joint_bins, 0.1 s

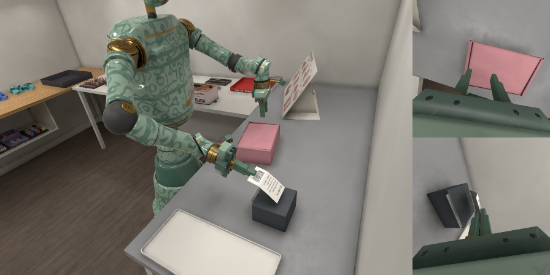R joints 68 58 -114 105 -9 -78 57, 536 -352 151, 95 -17 -26, 26 -3 96, 0. L joints 57 13 -59 85 93 -127 101, 493 66 157, 6 0 -100, -1 -100 0, 43. Torso joints 383. Base. Camera 690 -937 671, -39 76 -52, 92 38 -13

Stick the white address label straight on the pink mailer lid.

128 129 128 129 128 128 127 0 128 128 128 128 128 128 128 99 128 128 128 128
